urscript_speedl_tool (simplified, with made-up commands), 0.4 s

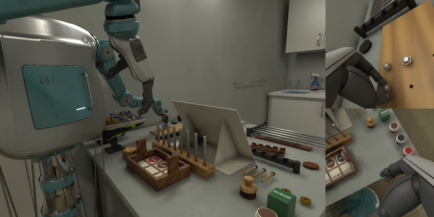R -89 37 446, -49 65 58, 69 70 -21, 96, tips 15 -12 123, 21 106 124, 4 106 125. L 0 388 1335, 0 100 0, -45 0 -89, 4, tips 15 -32 124, 16 -58 125, 7 -44 67. Base. Camera 416, -1 18 98, 100 4 0

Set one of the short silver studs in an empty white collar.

right: speedl(in_tool([0.000, 0.000, 0.000, 0.00, 0.00, 0.00]), a=5)
right: rq_move(0)
right: set_thumb([0.000, 0.000, 0.000])
right: set_index([0.000, 0.000, 0.000])
right: set_middle([0.000, 0.000, 0.000])
left: speedl(in_tool([0.000, 0.001, -0.028, 0.00, 0.00, 0.00]), a=5)
left: rq_move(255)
left: set_thumb([0.000, 0.000, 0.000])
left: set_index([0.000, 0.000, 0.000])
left: set_middle([0.000, 0.000, -0.003])
set_base([0.000, 0.000, 0.000])
